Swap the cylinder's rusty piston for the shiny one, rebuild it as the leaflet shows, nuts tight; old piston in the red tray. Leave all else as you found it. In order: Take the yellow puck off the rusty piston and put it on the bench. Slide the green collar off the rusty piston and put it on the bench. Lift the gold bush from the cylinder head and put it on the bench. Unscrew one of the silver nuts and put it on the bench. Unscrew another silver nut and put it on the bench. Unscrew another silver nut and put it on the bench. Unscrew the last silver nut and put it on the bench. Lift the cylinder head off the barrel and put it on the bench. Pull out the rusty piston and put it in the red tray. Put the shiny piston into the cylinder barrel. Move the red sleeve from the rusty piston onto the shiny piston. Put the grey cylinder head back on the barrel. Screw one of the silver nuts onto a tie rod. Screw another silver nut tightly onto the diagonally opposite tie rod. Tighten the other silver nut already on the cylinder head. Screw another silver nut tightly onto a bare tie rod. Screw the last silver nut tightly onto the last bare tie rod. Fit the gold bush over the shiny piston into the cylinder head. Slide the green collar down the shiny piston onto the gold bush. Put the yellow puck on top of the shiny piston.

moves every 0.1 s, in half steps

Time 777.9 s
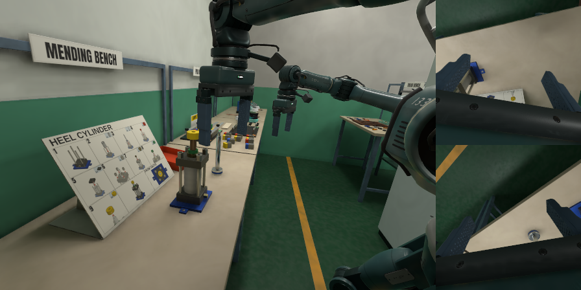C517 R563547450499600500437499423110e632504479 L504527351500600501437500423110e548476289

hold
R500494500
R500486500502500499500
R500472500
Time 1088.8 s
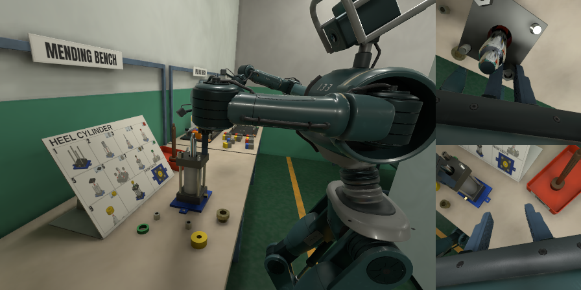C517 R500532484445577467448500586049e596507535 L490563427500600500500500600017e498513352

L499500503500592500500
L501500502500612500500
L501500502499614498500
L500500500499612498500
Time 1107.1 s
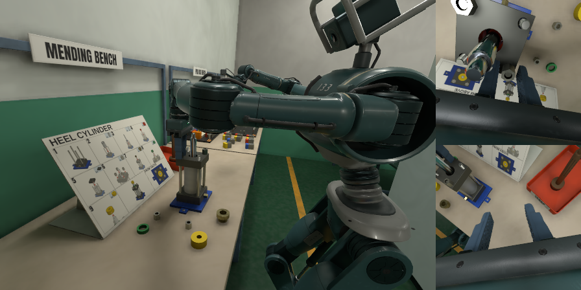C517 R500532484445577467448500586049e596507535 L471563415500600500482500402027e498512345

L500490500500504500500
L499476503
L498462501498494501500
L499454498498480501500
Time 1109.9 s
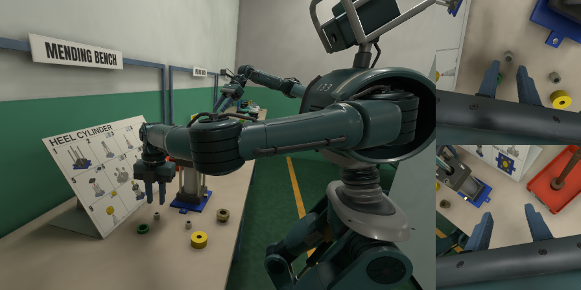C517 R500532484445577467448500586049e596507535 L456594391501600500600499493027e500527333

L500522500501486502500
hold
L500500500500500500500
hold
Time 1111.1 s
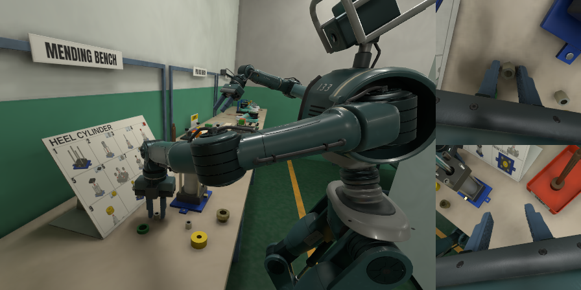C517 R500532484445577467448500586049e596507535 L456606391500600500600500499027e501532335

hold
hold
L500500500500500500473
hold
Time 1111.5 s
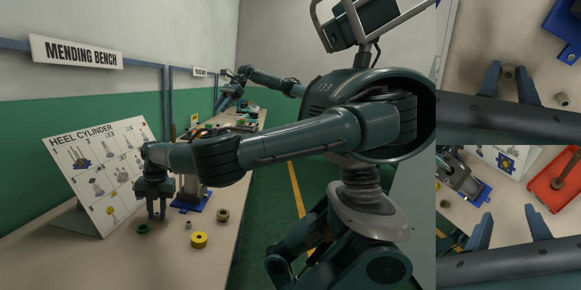C517 R500532484445577467448500586049e596507535 L456607391500600500600500499022e501533335

hold
hold
hold
hold
L500486500
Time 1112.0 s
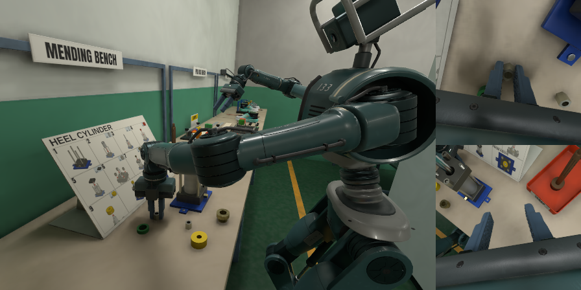C517 R500532484445577467448500586049e596507535 L456606391500600500600500499017e501533335

L500472500
L500460500500490500500
L500454500500478500500
L501452502500470500500
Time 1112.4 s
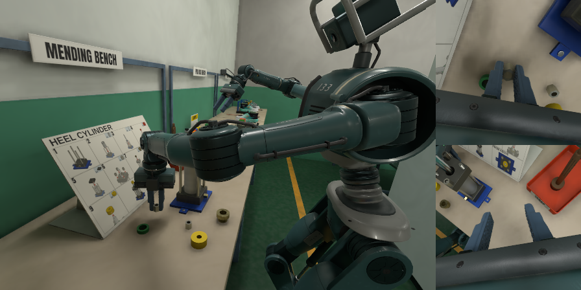C517 R500532484445577467448500586049e596507535 L456597391500600500600500510017e501529333

L503454501500466500500
L503456503500464500500
L503456503500462500500
L506458504500462500500
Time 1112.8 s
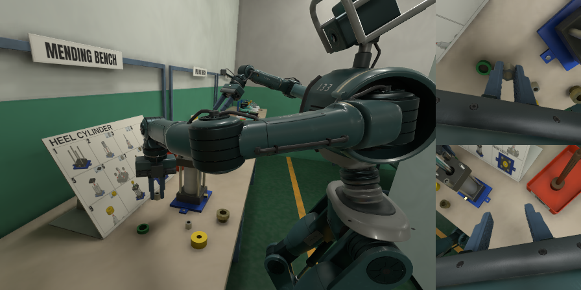C517 R500532484445577467448500586049e596507535 L457588392500600500593500537017e500525332

L509460505500464500500
L509462505500464500500e499476494
L510462507500464500500
L510462509500464500500
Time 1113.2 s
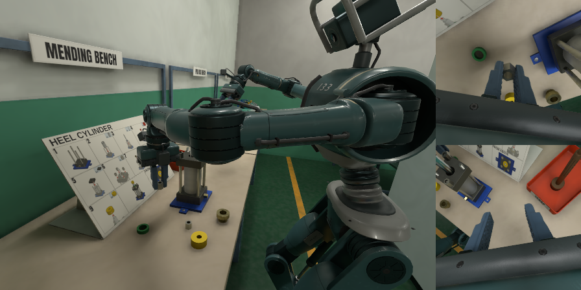C517 R500532484445577467448500586049e596507535 L459579393500600500580500560017e500520331

L512462508500464500500
L514464507500464500500
L515466509500462500500
L516466511500462500500
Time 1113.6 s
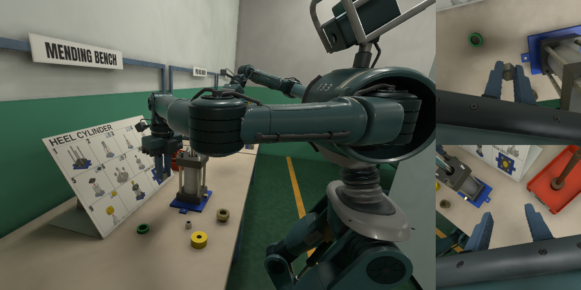C517 R500532484445577467448500586049e596507535 L462572395500600500560500580017e500517330

L516468512500464500500
L518470512500464500500
L518470512500464500500
L521470513500464500500
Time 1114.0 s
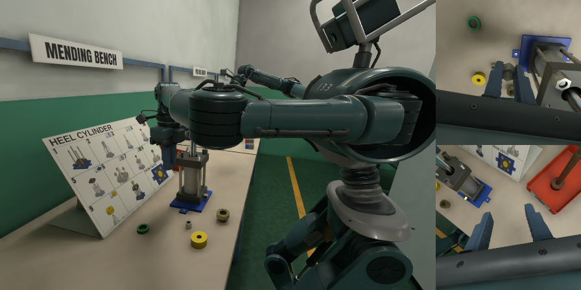C517 R500532484445577467448500586049e596507535 L466565398500600500536500593017e500514331

L523472514500464500500
L524474516500462500500
L524474516500462500500
L525476517500464500500
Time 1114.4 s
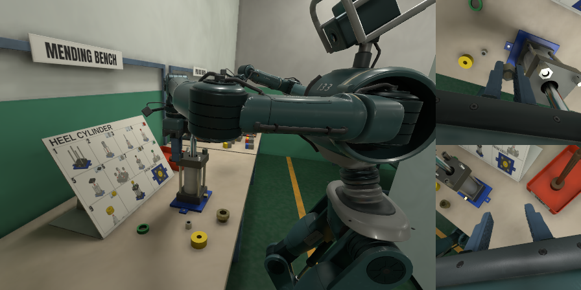C517 R500532484445577467448500586049e596507535 L471559401500600500509500600017e499512332

L527476517500464500500
L527478517499464498500
L528478518500462500500
L530480519500462500500
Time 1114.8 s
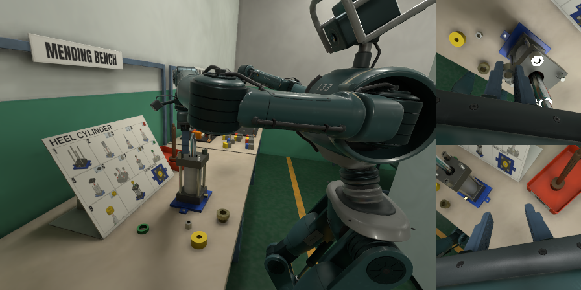C517 R500532484445577467448500586049e596507535 L477554405500600500481500598017e499510334

L533482521500464500500
L533482521500464500500
L533484521500464500500
L529486520500468500500
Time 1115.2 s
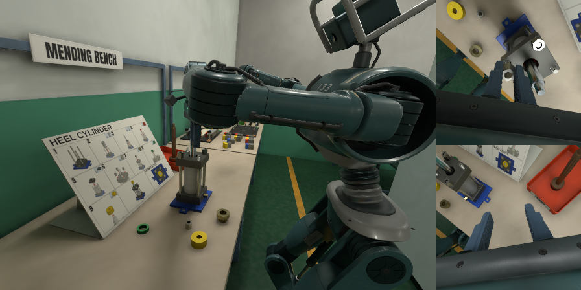C517 R500532484445577467448500586049e596507535 L484551409500600500456500590017e499507336

L522490516500476500500
L512494508500486500500
hold
hold
L500500500
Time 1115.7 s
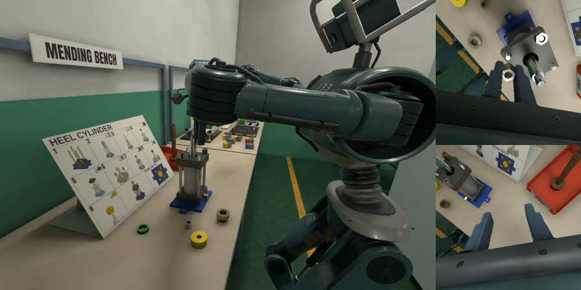C517 R500532484445577467448500586049e596507535 L486550411500600500448500586017e499507338

L500502500
L500512500
L499524498
L497536499
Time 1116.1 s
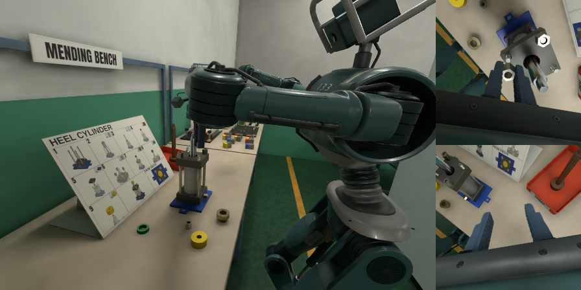C517 R500532484445577467448500586049e596507535 L486553411500600500448500586017e499508338

L500542500
L500536500
L500528500
L500520500
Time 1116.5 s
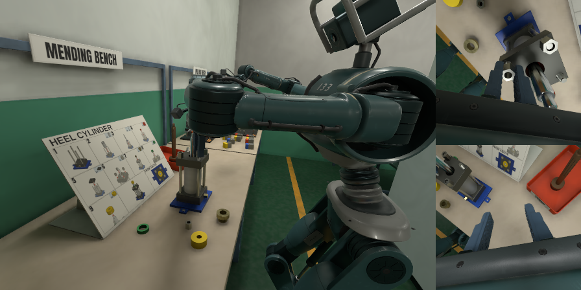C517 R500532484445577467448500586049e596507535 L486560411500600500448500586017e499511337

L500518500
hold
L501504502
hold
hold
